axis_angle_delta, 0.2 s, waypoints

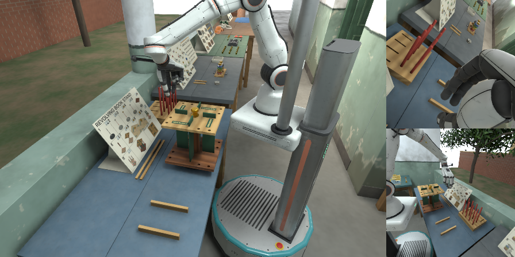R 487 277 315, -4 -4 -100, 41 -91 2, 23, tips 22 44 177, 34 88 178, 9 88 178, -14 57 94, -30 55 84. Base. Camera -312 1052 816, 54 -64 -55, -77 -63 -1

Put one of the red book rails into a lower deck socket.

position: 6.1 -3.3 -0.7; rotation: 0.26 -0.91 0.31 1.6; gripper: 2.3; thumb: 0.0 -0.1 0.0; index: 0.0 0.0 0.0; middle: 0.0 0.0 0.0; ring: 0.0 0.0 0.0; little: 0.1 0.0 -0.1
base: 0.0 0.0 0.0
